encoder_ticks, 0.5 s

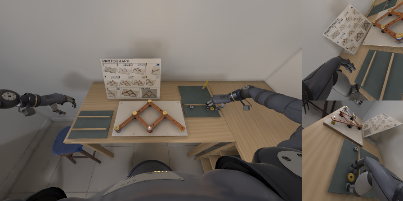R joints 55 73 -85 62 138 -60 -101, 450 -511 24, 0 0 -100, 40 92 0, 38, tips 15 20 124, 24 74 125, 7 73 125, -10 41 66, -22 39 59. L joints 100 80 -118 95 116 -41 -44, 502 413 151, 0 0 -100, -74 68 0, 41, tips 15 -19 124, 24 -75 125, 6 -75 125, -10 -40 65, -21 -39 59. Torso joints 739. Base. Head -9 53. Camera 124 -11 643, 60 -9 -80, -15 -99 0
2668,2881,1081,2758,3619,1369,894,38,15,20,124,24,74,125,7,73,125,-10,41,66,-22,39,59,3187,2960,703,3126,3372,1580,1553,41,15,-19,124,24,-75,125,6,-75,125,-10,-40,65,-21,-39,59,739,0,0,2048,1951,2648

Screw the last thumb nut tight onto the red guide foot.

2667,2878,1082,2754,3620,1369,893,15,15,32,124,24,63,125,7,61,125,-10,41,66,-21,39,59,3187,2960,703,3125,3372,1580,1553,41,15,-19,124,24,-75,125,6,-75,125,-10,-40,65,-21,-39,59,739,0,0,2048,1951,2648
